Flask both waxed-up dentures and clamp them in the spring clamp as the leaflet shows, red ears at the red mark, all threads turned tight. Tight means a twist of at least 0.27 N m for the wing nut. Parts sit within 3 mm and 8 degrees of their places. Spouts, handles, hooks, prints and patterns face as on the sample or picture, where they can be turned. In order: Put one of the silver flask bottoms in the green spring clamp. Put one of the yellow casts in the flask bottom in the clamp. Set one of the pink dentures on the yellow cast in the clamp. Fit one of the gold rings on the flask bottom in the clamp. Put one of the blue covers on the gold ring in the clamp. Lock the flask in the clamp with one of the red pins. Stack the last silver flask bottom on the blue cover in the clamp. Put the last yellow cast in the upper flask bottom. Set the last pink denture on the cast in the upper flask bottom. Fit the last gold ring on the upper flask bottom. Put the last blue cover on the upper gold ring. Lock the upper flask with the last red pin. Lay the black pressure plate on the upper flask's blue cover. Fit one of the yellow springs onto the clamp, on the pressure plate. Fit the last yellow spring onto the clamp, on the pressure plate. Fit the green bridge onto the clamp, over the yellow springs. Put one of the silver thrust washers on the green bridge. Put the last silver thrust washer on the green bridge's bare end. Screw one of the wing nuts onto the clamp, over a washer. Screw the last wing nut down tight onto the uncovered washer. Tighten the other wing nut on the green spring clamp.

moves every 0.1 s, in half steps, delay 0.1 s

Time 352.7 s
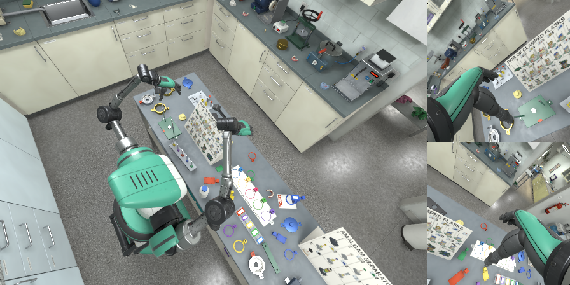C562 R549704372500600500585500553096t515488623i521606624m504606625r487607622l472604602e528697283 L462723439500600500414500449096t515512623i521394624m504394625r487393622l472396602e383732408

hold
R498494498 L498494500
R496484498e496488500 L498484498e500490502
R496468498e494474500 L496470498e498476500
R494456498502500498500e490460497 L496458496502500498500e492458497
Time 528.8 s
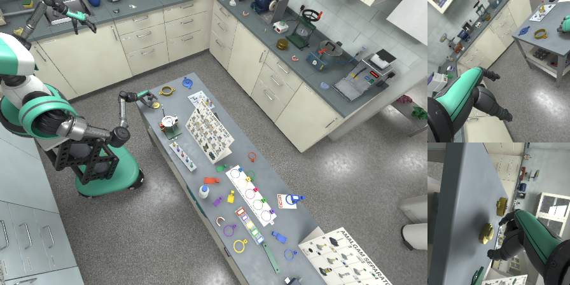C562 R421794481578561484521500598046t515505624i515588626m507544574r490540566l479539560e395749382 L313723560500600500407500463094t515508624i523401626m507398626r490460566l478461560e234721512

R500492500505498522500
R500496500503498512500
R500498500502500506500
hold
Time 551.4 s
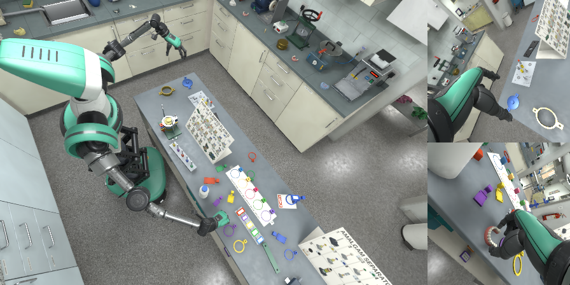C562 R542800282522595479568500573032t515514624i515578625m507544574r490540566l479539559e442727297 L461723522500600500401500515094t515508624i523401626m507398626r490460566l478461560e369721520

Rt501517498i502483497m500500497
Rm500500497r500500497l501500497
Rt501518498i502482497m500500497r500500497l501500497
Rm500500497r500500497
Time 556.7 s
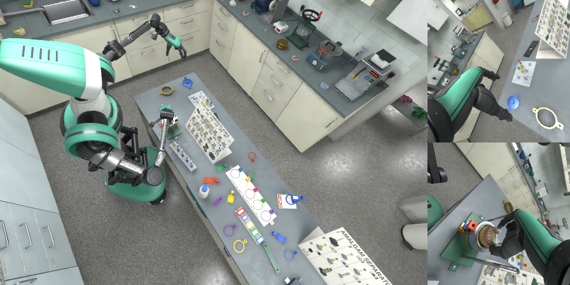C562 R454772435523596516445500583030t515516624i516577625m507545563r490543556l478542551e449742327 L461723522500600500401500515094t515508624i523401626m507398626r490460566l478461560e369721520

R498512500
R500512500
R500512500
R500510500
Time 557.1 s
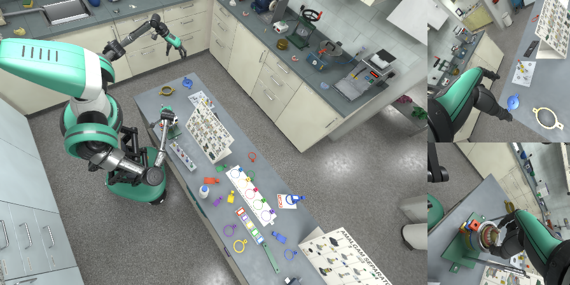C562 R454774435522596516445499583030t515516624i516577625m507545563r490543556l478542551e449743327 L461723522500600500401500515094t515508624i523401626m507398626r490460566l478461560e369721520

R500510498
R500508498
R500500500
hold
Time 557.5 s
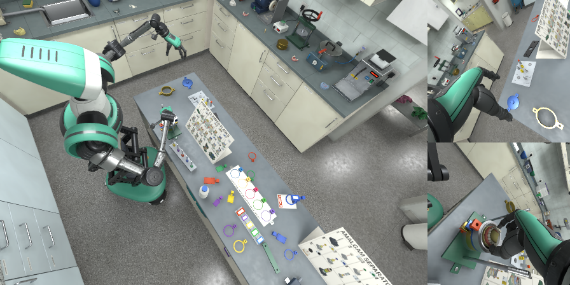C562 R454775435523596516444499583030t515516624i515577625m507545563r490543556l478542551e448744327 L461723522500600500401500515094t515508624i523401626m507398626r490460566l478461560e369721520

R500500500
Rt502518497
hold
hold
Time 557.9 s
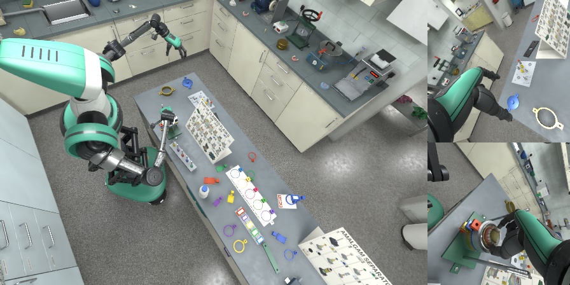C562 R454775435522596516444499583030t515516624i515577625m507545563r490543556l478542551e448744327 L461723522500600500401500515094t515508624i523401626m507398626r490460566l478461560e369721520

Rt502517498i501483497
Rt501508499i500492499
Rt499500500i501500500
Rt500499500i501501500
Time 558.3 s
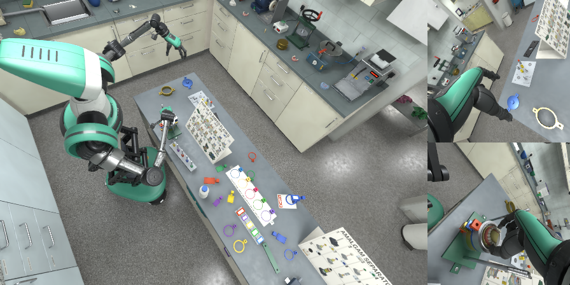C562 R454775435522596516444499583031t515515624i515577625m507545563r490543556l478542551e448744327 L461723522500600500401500515094t515508624i523401626m507398626r490460566l478461560e369721520

Rt500499500i501502500
Rt500498500i500502500
Rt500497500i500503500
Ri500502500
Rt500499500m500499505r500498504l500500502
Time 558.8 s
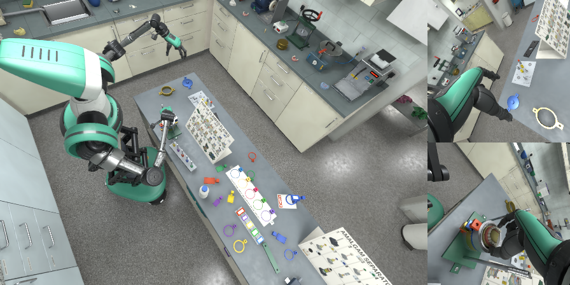C562 R454776435523596516444500583036t515512624i516581625m507545563r490543556l478542551e448744327 L461723522500600500401500515094t515508624i523401626m507398626r490460566l478461560e369721520

R500498500m500498507r500499504l501498505
Ri499500500m500498507r500497504l500499503 Lt500501500i500496499m499499500
R500486500t500501500m500500506r500499505l501498505 L494506498500506500500t500502500
R500470500m500501504r500499505 L486518495502516500500i500496499
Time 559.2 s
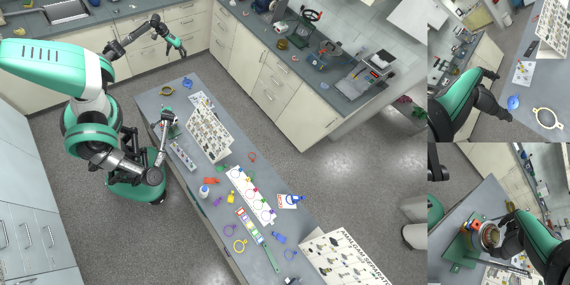C562 R454775435522596516445499583036t515511624i515581625m507543571r490540561l478540556e449743327 L461723521500600500401500517096t515509624i523398626m506397626r490460566l478461560e369721520

R500440500m500501503r500501503 L474538492502530500500
R500412500r500500502l500500502 L461556487504544498500
R505392490500504502500 L451570485504556498500
R514384475498510502500r500500501 L447580485504564498500
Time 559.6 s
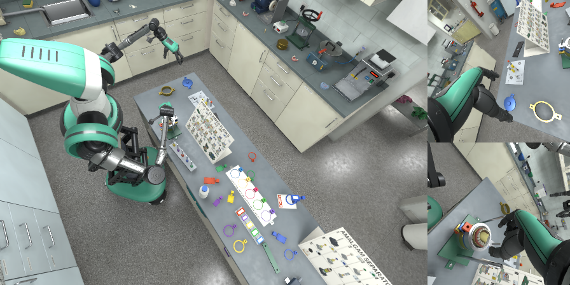C562 R455758434522596516445499584036t515512624i515581625m507544574r490540565l479539559e453738329 L454734519502600503410501544096t515510624i523397625m506397626r490460566l478461560e362727518

R530402446498522504500 L447584483504568496500
R545434417496534506500 L451586483504568496500
R559462396495544508500 L457588485504568496500
R563472388495546508500 L463590488504568496500
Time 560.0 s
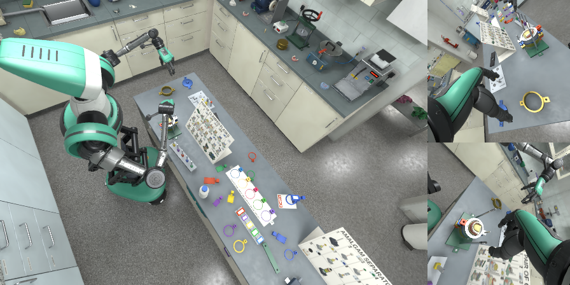C562 R463743419522597509465499594036t515512624i515581625m507544574r490540566l478539559e453731318 L444752516507600504441501581096t515510623i523397625m506397626r490460566l478461560e357736513

R563476386497546510500 L472594492504568496500
R563478388497546510500 L482596497502568494500
R563478388497546510500 L490598499502566494500e516492507
R563476388497546508500 L496598502500564494500e526492508
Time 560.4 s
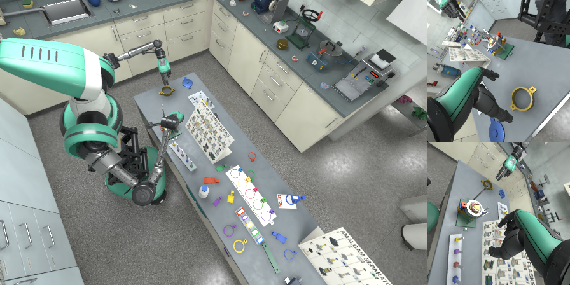C562 R476738395517599501497499600036t515512624i515581625m507544574r490540566l478539559e445725299 L440772515512599501485501599096t515510623i523397625m506397626r490460566l478461560e358737512

R563476388499546508500 L498590502500552496500e530502500
R563476388499546508500 L500578500500540496500
R563476386501548508500 L500560500502524498500
R563476386501548508500 L500542500
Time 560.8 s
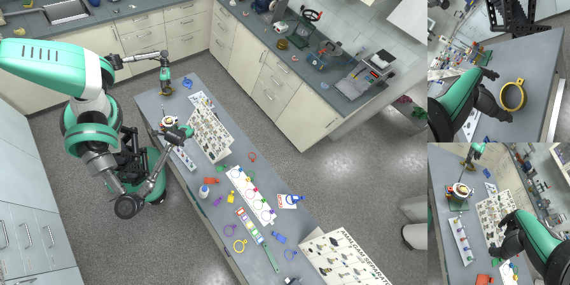C562 R487734374511599497526500597036t515512624i515581625m507544574r490540566l478539559e437718288 L440787515514599497514501599096t515510623i523397625m506397626r490460566l478461560e363738512

R563476386501546508500 L498522500500502500500
R563474388501546508500
R561476390504546506500
R559476394504544506500
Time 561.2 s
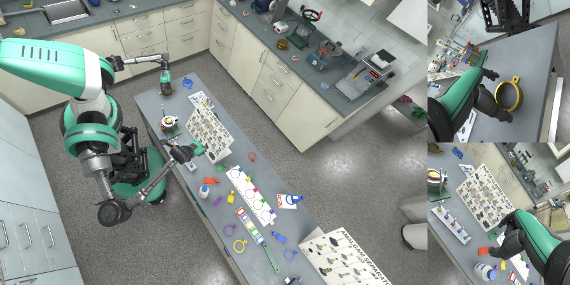C562 R500729351504600497557501582036t515512624i515581625m507544574r490540566l478539559e428708280 L439791515514599497516501599096t515510623i523397625m506397626r490460566l478461560e364740511

R550480405504538504500
R541484422504530504500
R532488444502522502500
R520490463500516502500
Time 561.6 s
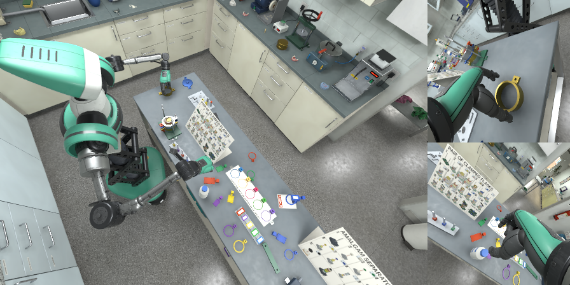C562 R510725333499600500576501565036t515512624i515581625m507544574r490540566l478539559e424703277 L439791515514599497516501599096t515510623i523397625m506397626r490460566l478461560e364740511

R511496481
R505498492500504500500
hold
hold
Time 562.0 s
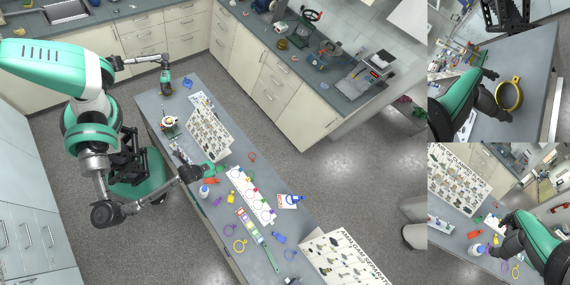C562 R512725329499600500579501561036t515512624i515581625m507544574r490540566l478539559e424703277 L440791515514599497516501599096t515510623i523397625m506397626r490460566l478461560e364740511

L500502500
L502516500502500498500
L504530500
L502534500
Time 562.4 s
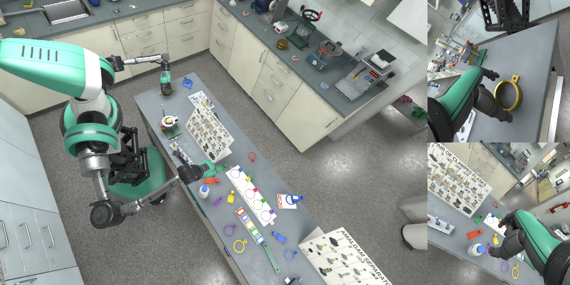C562 R512725329499600500579501561036t515512624i515581625m507544574r490540566l478539559e424703277 L440793515515599498516500599096t515510623i523397625m506397626r490460566l478461560e364740511

L500528500
L500516500
hold
hold
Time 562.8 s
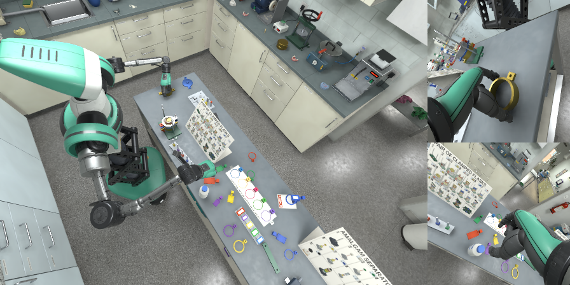C562 R512725329499600500579501561036t515512624i515581625m507544574r490540566l478539559e424703277 L440798515515599498516500599096t515510623i523397625m506397626r490460566l478461560e365742510

Lt500494501i500502500m500502500
Lt500492501i500504500m500504500
Li500503500
Lt500495500i500495499m500504500
Lt500501500m500504500
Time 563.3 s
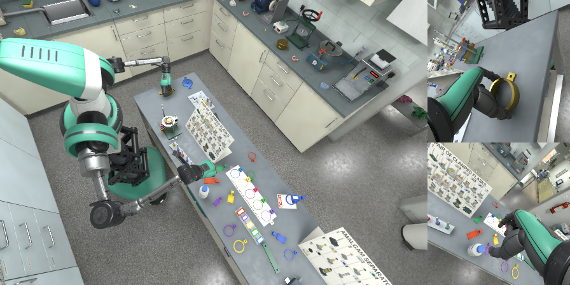C562 R512725329499600500579501561036t515512624i515581625m507544574r490540566l478539559e424703277 L440798515515599498516500599087t515504624i523403627m506401626r490460566l478461560e365742510

Lt500501500m500504499
Lm500504500
Lm500505500
Lm500505500
Lt500496501i500499500m500501500
Lt500487502i500504501m500504500r500499498l501499498
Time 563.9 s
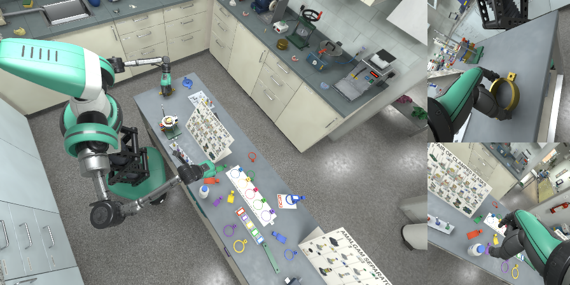C562 R512725329499600500579501561036t515512624i515581625m507544574r490540566l478539559e424703277 L440798515515599498516500599086t515504624i523398626m506408625r490460566l478461560e365742510

Lt501478501i500508502m500508499r500500497
Lt501478501i500509502m500511499r500500497l501500497
Li500507501m500514499r500500497l501500497
Lt500482500m500515499r500500497
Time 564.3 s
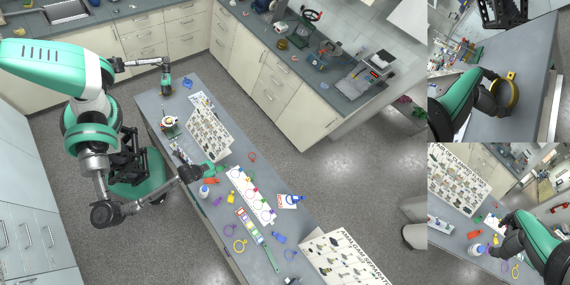C562 R512725329499600500579501561036t515512624i515581625m507544574r490540566l478539559e424703277 L440798515515599498516499599079t516498625i523404627m506406625r490460562l479461556e365742510

Lr500500497l500500498
Lr500500497l500500498
L500496500
L500480496r500499497l500499498
L501458490
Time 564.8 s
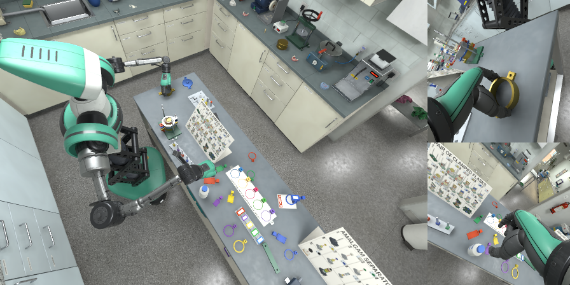C562 R512725329499600500579501561036t515512624i515581625m507544574r490540566l478539559e424703277 L440797515515599498516500599078t516499625i523404627m506407625r490460559l479460553e365741510

L504430470500498500500
L507408450t499480500i499505501m501514499r500499498l500499498
L510394435500496500500e489470519
L513390427498496500500e494464524
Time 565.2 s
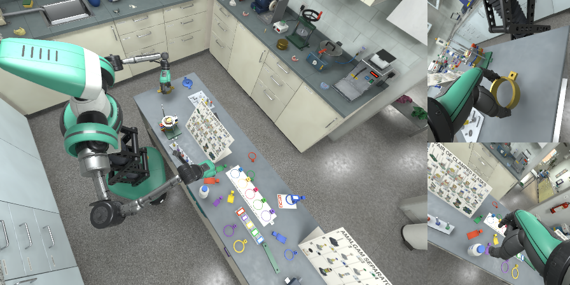C562 R512725329499600500579501561036t515512624i515581625m507544574r490540566l478539559e424703277 L442780506515599499515499599078t515498625i523404627m506407625r490459556l478459551e362738512

L513388423498496500500r499498499l500499500e507472518
L515390419498496500500e519484509
L516392415498494500500
L516398411498494500500e538480508
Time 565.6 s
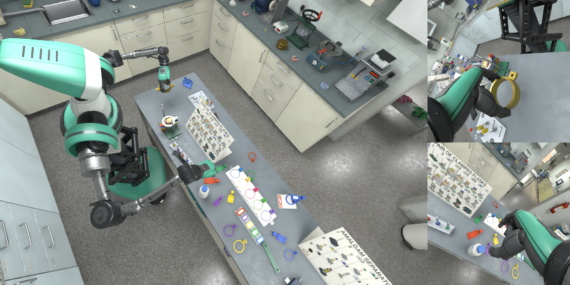C562 R512724329499600500579501561036t515512624i515581625m507544574r490540566l478539559e424703277 L444760492515599499512499599078t515498625i523404627m506407625r490457556l478458551e364734515

L516410401498494500500e548478509
L519422393e560490500
L522448381498496500500
L522472371498494500500
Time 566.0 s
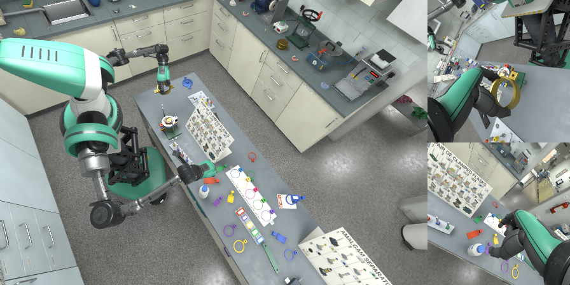C562 R512725329499600500579501561036t515512624i515581625m507544574r490540566l478539559e424703277 L447742471515599499509499600077t515498625i523404627m506408625r489457556l478458551e373730516

L523500367498494500500
L524522371498494500500
L522546381
L519560399498496498500
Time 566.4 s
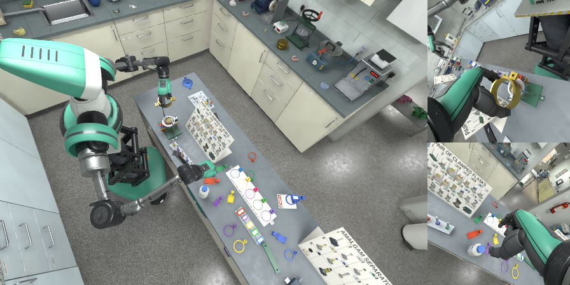C562 R512725329499600500579501561036t515512624i515581625m507544574r490540566l478539559e424703277 L452744444514599500504500600077t515498625i523404627m506408625r489457556l478458551e388736509

L510572439
L503574478498498498500
L500560500
L500538502
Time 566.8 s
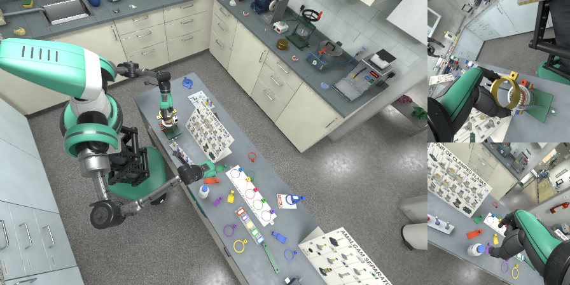C562 R512725329499600500579501561036t515512624i515581625m507544574r490540566l478539559e424703277 L454758433515599500503500600077t515498625i523404627m506408625r489457556l478458551e391742503

L500518500
L500508500
hold
hold
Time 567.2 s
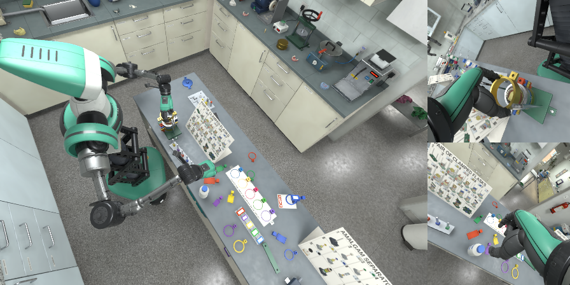C562 R512725329499600500579501561036t515512624i515581625m507544574r490540566l478539559e424703277 L454762434515599499503500600077t515498625i523404627m506408625r489457556l478458551e388744503

hold
L502500500500494502500
L504502498502490504500t501481500i499506501
L504504498502488504500
L504502498502490504500
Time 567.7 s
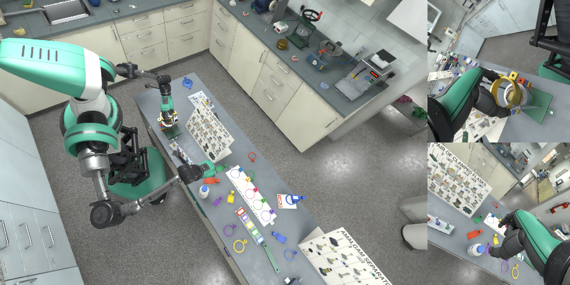C562 R512725329499600500579501561036t515512624i515581625m507544574r490540566l478539559e424703277 L454762433513599501497500600077t515498625i523404627m506408625r489457556l478458551e388744503

L502500500500494502500
hold
hold
hold
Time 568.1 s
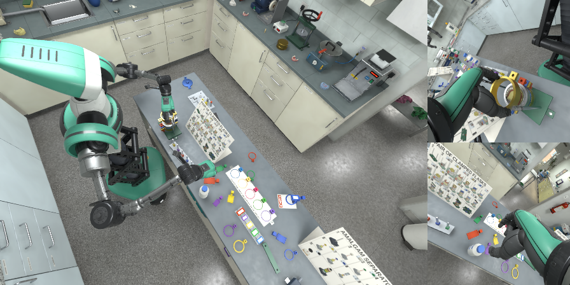C562 R512725329499600500579501561036t515512624i515581625m507544574r490540566l478539559e424703277 L455762433512599501494500600077t516498625i523404627m506408625r489457556l478458551e388744503

L500502500
L500506500
L500510500
L500510500
L500512500
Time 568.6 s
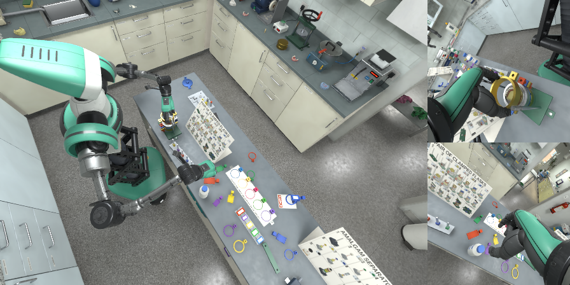C562 R512725329499600500579501561036t515512624i515581625m507544574r490540566l478539559e424703277 L455764433512599501495500600077t516498625i523404627m506408625r489457556l478458551e388744503

L500512500
L500510500500502500500
L500510500
L498510500
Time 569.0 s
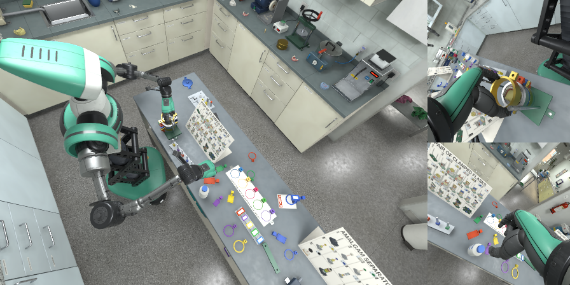C562 R512725329499600500579501561036t515512624i515581625m507544574r490540566l478539559e424703277 L455766434512599501495500600077t516498625i523404627m506408625r489457556l478458551e387745502

L498510500
L500510500
L500512500
L500510498
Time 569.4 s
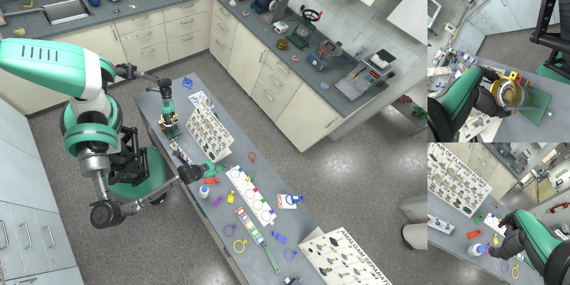C562 R512725329499600500579501561036t515512624i515581625m507544574r490540566l478539559e424703277 L455769434512599501495500600077t516498625i523404627m506408625r489457556l478458551e386746502

L500510500
L500510500
L500512500t499481500i500506501
L500510500
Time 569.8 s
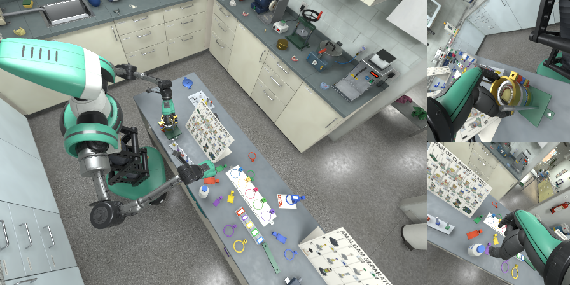C562 R512725329499600500579501561036t515512624i515581625m507544574r490540566l478539559e424703277 L455771433512599501495500600077t516498625i523404627m506408625r489457556l478458551e386746502

L500510500
L498510500
L498508500
hold
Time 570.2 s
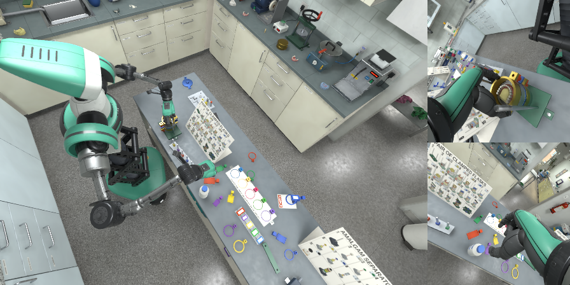C562 R512725329499600500579501561036t515512624i515581625m507544574r490540566l478539559e424703277 L455774433512599501495500600077t515498625i524404627m506408625r489457556l478458551e385747502

L500498500
hold
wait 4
L500500500t500488501i499503501m500509500
Lt500497500i500501500m500502500
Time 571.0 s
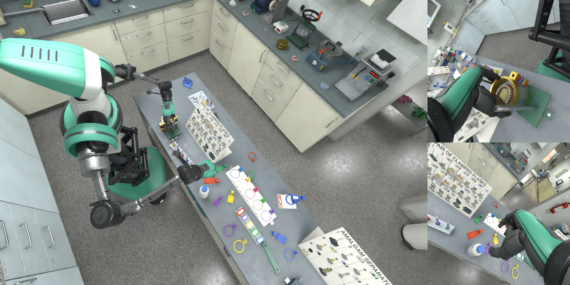C562 R512725329499600500579501561036t515512624i515581625m507544574r490540566l478539559e424703277 L455774433512599501495500600078t515499625i524404627m506408625r489457556l478458551e385747502

Lt500501500i500499500m500499500
Lt500501500i500499500m500498500
Lt500501500i500498500m500498500
Lt500501501i500498500m500498500
Lm500498500
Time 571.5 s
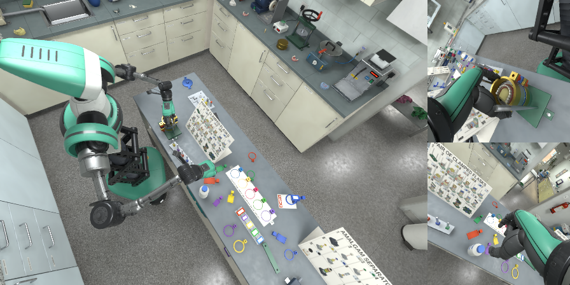C562 R512725329499600500579501561036t515512624i515581625m507544574r490540566l478539559e424703277 L455774433512599501495500600083t515501625i524402627m506406625r489457556l478458551e385747502

hold
Lt500501500m500498500r500501501l500500501
Li500502501
L500494500i500503501r500500501
L500478504500498500500t500501499i500502500m500497500r500500502l500500501
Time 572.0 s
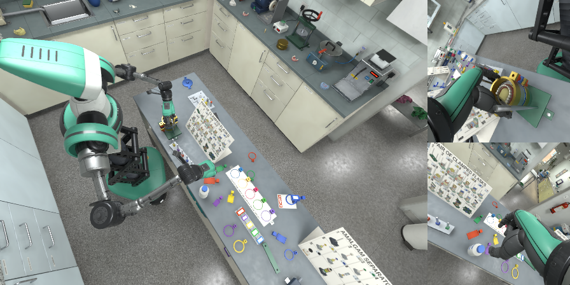C562 R512725329499600500579501561036t515512624i515581625m507544574r490540566l478539559e424703277 L455774433512599501495500600086t515503626i524401626m506403625r490458557l478458552e385747502

L503460516500492500500t500503499i500499499r500502507l501503505
L509452545500480500500t500499500i500495499m500503500r500502508l502503507
L516452567500472502500t500503499i500495498m500499500r500500504l501502505
L515460575498470502500r500500502
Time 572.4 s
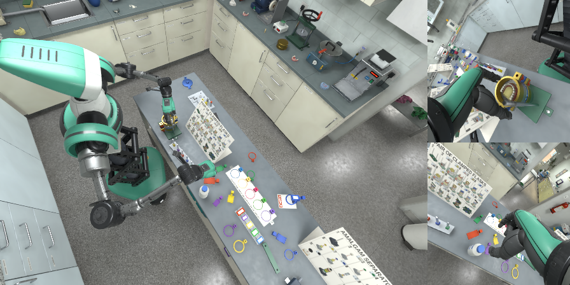C562 R512725329499600500579501561036t515512624i515581625m507544574r490540566l478539559e424703277 L456767437512599502489500599087t515505625i524404627m506401625r490460563l478461556e384744504

L514470565498474502500r500500502l500500501
L509480547500480502500t500501500
L506486528500488502500
L503494512500494500500
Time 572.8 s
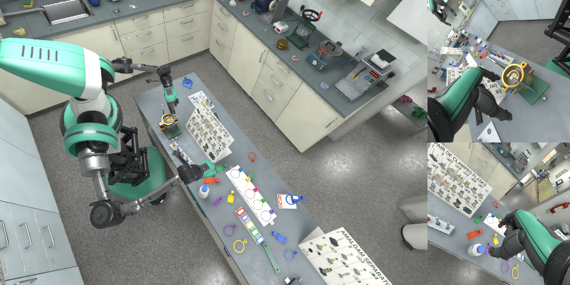C562 R512725329499600500579501561036t515512624i515581625m507544574r490540566l478539559e424703277 L459760451510599503470500595090t515507624i523404627m506400625r490459566l478461559e380739510

hold
hold
hold
Li500495498m500502500
Lt500502500i497494498m499522496
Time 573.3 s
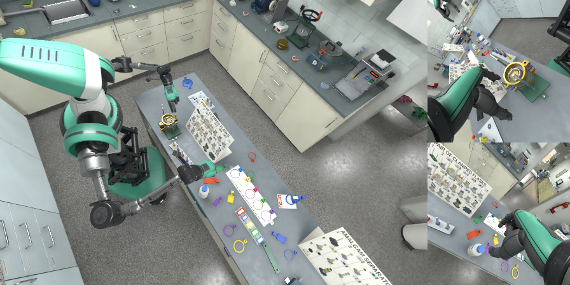C562 R512725329499600500579501561036t515512624i515581625m507544574r490540566l478539559e424703277 L459760452510599503468501595090t515507624i523404627m506400625r490459566l478461559e379739510

Lt500504499i494492497m498542481
Lt500504499i494491497m500548460
Lt500503499i495492497m501532456
Lm502513470
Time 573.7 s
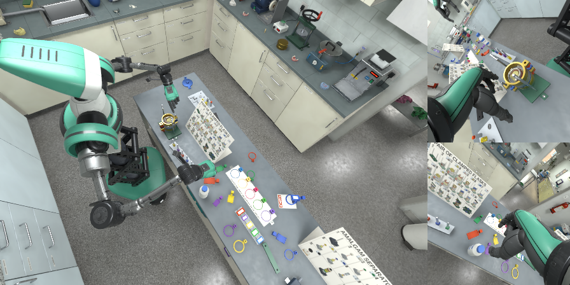C562 R512725329499600500579501561036t515512624i515581625m507544574r490540566l478539559e424703277 L459760452510599503468501595071t515511623i517397625m506453587r490459566l478461559e379739510

hold
Lt500501500m500501496
hold
hold
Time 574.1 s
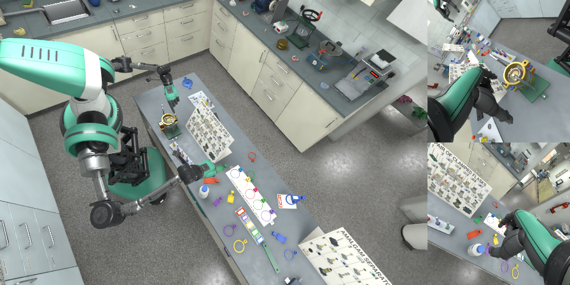C562 R512725329499600500579501561036t515512624i515581625m507544574r490540566l478539559e424703277 L459760452510599503468501595071t515513623i515396624m506456574r490459566l478461559e379739510

L505506520500494502500t500498501i500501501
L509514543500486502500t500493501i500507501
L515524575500474502500t500488501i500512501
L522532602498464502500t500488500i500514496
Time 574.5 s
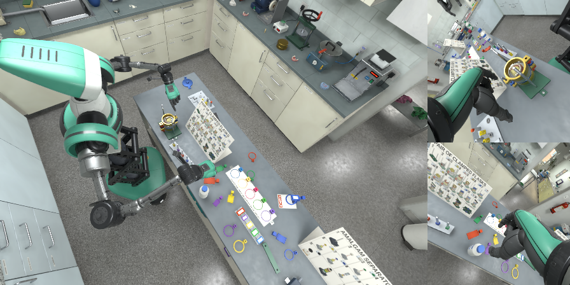C562 R512725329499600500579501561036t515512624i515581625m507544574r490540566l478539559e424703277 L461763460509600504459500591060t515505624i515404625m506457574r490459566l478461559e376737512

L524538620498458502500t500490497i500512491
L526542626498456502500t500489491i500512484
L528542630498454502500t501487483i501511486
L528542630498454504500i501510492
